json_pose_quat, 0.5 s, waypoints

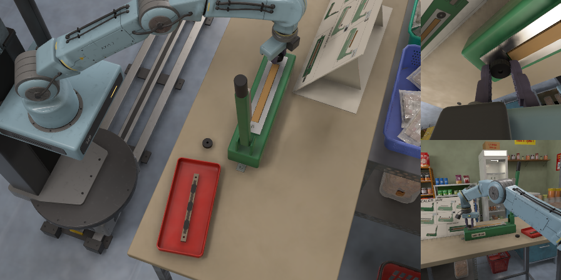R 666 319 90, 0 1 -100, -42 -91 -1, 26. Base. Camera 823 -599 1329, -18 42 -89, 94 34 -3
{"arm": {"position": [0.666, 0.319, 0.090], "rotation": [0.003, -0.976, 0.218, 0.000], "gripper": 0.026}, "base": [0.000, 0.000, 0.000]}

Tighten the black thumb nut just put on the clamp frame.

{"arm": {"position": [0.672, 0.307, 0.089], "rotation": [0.001, -0.722, 0.691, 0.003], "gripper": 0.021}}
